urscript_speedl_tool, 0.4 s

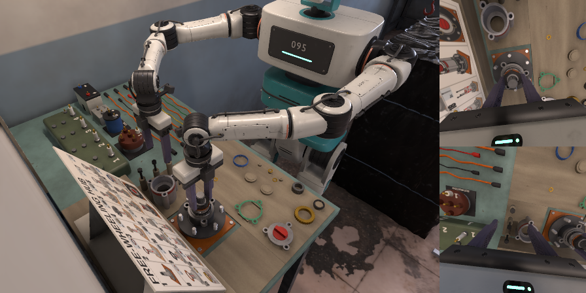R -196 659 682, 0 100 0, 72 0 -69, 85. L -49 673 500, 0 100 0, 73 0 68, 45. Base. Camera 1602, 1 68 73, 100 -1 0

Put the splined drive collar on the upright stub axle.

speedl(in_tool([0.000, 0.000, 0.000, 0.00, 0.00, 0.00]), a=5) # right
rq_move(86) # right
speedl(in_tool([0.000, 0.000, 0.000, 0.00, 0.00, 0.98]), a=5) # left
rq_move(183) # left
set_base([0.000, 0.000, 0.000])
